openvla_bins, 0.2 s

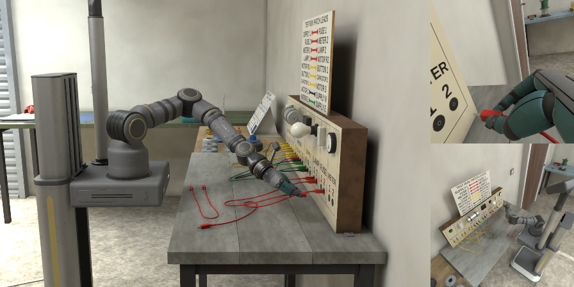R 246 148 1279, 83 56 -1, -14 20 -97, 0, tips 14 31 104, 13 48 105, 4 34 54. Base. Camera 499, 0 -98 -21

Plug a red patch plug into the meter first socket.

142 132 130 129 125 127 0 128 128 128 128 128 128 128 128 128 128 128 128
